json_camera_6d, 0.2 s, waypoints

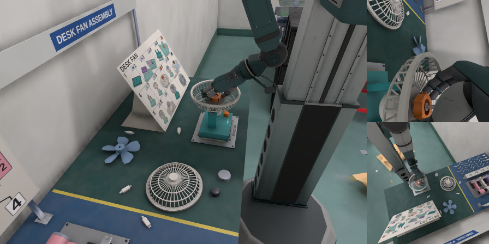R 115 -90 825, -21 36 91, -94 17 -29, 48, tips 15 15 125, 21 78 125, 4 78 125. Base. Camera 608, -4 -78 -63
{"arm": {"position": [0.115, -0.090, 0.825], "rotation": [0.261, 0.918, -0.297, -0.941, 0.174, -0.289], "gripper": 0.048, "thumb": [0.015, 0.015, 0.125], "index": [0.021, 0.078, 0.125], "middle": [0.004, 0.078, 0.125]}, "base": [0.000, 0.000, 0.000]}

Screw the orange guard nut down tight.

{"arm": {"position": [0.114, -0.090, 0.825], "rotation": [0.289, 0.930, -0.228, -0.921, 0.205, -0.330], "gripper": 0.048, "thumb": [0.015, 0.016, 0.125], "index": [0.021, 0.077, 0.125], "middle": [0.004, 0.078, 0.125]}, "base": [0.000, 0.000, 0.000]}
